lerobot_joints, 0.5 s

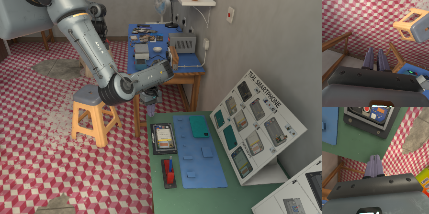R joints -2 34 -5 91 -82 -56 17, 343 -362 27, 0 0 -100, -95 33 0, 2. L joints 74 18 -102 85 -72 -13 119, 455 70 137, -1 0 -100, 62 79 -1, 15. Torso joints 588. Base. Camera -405 -906 721, 68 44 -58, 56 -83 3
{"right_j1.pos": -2.3, "right_j2.pos": 33.7, "right_j3.pos": -4.9, "right_j4.pos": 90.7, "right_j5.pos": -82.0, "right_j6.pos": -56.4, "right_j7.pos": 16.8, "right_grip.pos": 2, "left_j1.pos": 74.1, "left_j2.pos": 17.9, "left_j3.pos": -101.8, "left_j4.pos": 85.0, "left_j5.pos": -72.0, "left_j6.pos": -13.3, "left_j7.pos": 118.5, "left_grip.pos": 16, "t1.pos": 588.4, "forward.pos": 0.0, "left.pos": 0.0, "turn_left.pos": 0.0}

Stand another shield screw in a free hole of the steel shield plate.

{"right_j1.pos": -4.0, "right_j2.pos": 39.6, "right_j3.pos": -7.8, "right_j4.pos": 95.8, "right_j5.pos": -81.1, "right_j6.pos": -52.1, "right_j7.pos": 28.1, "right_grip.pos": 6, "left_j1.pos": 74.0, "left_j2.pos": 17.9, "left_j3.pos": -101.8, "left_j4.pos": 85.1, "left_j5.pos": -72.0, "left_j6.pos": -13.3, "left_j7.pos": 118.6, "left_grip.pos": 16, "t1.pos": 588.5, "forward.pos": 0.0, "left.pos": 0.0, "turn_left.pos": 0.0}
